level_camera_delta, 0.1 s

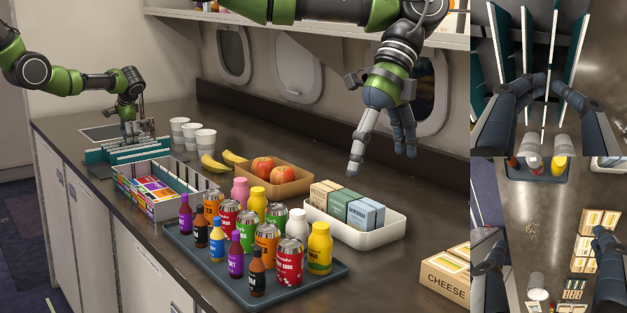R 234 274 787, 0 100 0, 76 0 65, 126, tips 0 -75 146, 12 74 147, -12 74 147. L -373 522 1685, 0 100 0, -53 0 85, 9, tips 0 14 145, 12 -12 146, -12 -12 146. Base. Camera 579, 0 32 95, 100 1 0

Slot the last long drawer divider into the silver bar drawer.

R500500500 L500500500500500500495t500496500i500504500m500504500 B500500500
